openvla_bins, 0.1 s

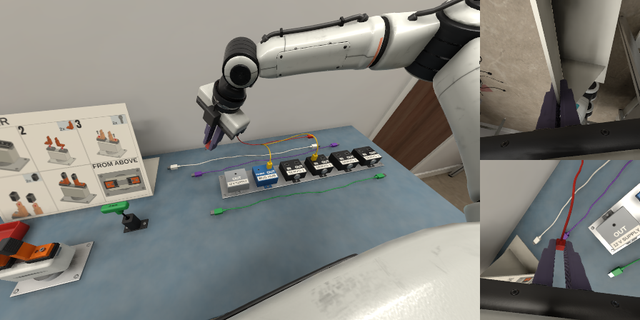R -91 -51 489, -36 45 82, 67 74 -11, 15. L -560 610 138, 53 61 58, -37 -45 81, 3. Base. Head -20 46. Camera 1333, 0 -70 -72

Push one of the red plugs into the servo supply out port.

134 129 126 136 126 116 0 128 128 128 128 128 128 1 128 128 128 128 128
